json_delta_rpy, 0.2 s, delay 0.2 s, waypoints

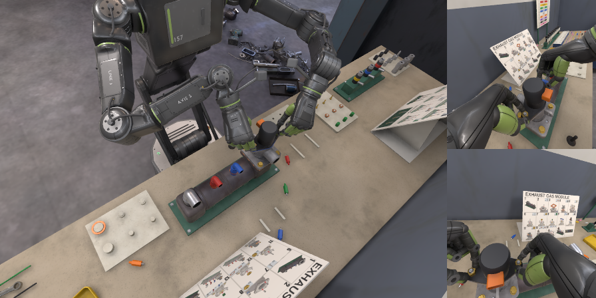R 519 -44 212, 22 38 -90, 86 -50 -1, 1, tips 14 36 123, 16 60 126, 7 44 67, -9 40 60, -21 40 54. L 524 60 212, -26 -34 -90, -79 61 0, 2, tips 16 -34 125, 16 -58 125, 6 -44 68, -10 -40 60, -21 -40 54. Base. Camera 769 -378 821, -40 35 -85, 58 81 6

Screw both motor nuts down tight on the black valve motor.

{"right": {"position": {"x": -0.6, "y": 1.2, "z": -1.8}, "rotation": {"roll": 0.0, "pitch": 0.1, "yaw": -11.5}, "grip": 0.05, "thumb": {"thumb_x": -0.4, "thumb_y": -3.7, "thumb_z": 0.0}, "index": {"index_x": -1.0, "index_y": 3.3, "index_z": -0.1}, "middle": {"middle_x": 0.0, "middle_y": 0.0, "middle_z": 1.0}, "ring": {"ring_x": 0.0, "ring_y": 0.0, "ring_z": 1.0}, "little": {"little_x": 0.0, "little_y": 0.0, "little_z": 1.0}}, "left": {"position": {"x": -1.3, "y": -1.7, "z": -2.4}, "rotation": {"roll": -0.1, "pitch": 0.6, "yaw": -11.5}, "grip": 0.06, "thumb": {"thumb_x": 0.0, "thumb_y": 2.9, "thumb_z": -1.2}, "index": {"index_x": -0.9, "index_y": -4.4, "index_z": -0.2}, "middle": {"middle_x": 0.0, "middle_y": 0.0, "middle_z": 1.0}, "ring": {"ring_x": 0.0, "ring_y": 0.0, "ring_z": 1.0}, "little": {"little_x": 1.0, "little_y": -0.4, "little_z": 1.0}}, "base": {"forward": 0.6, "left": 0.1, "turn_left": 0.0}}
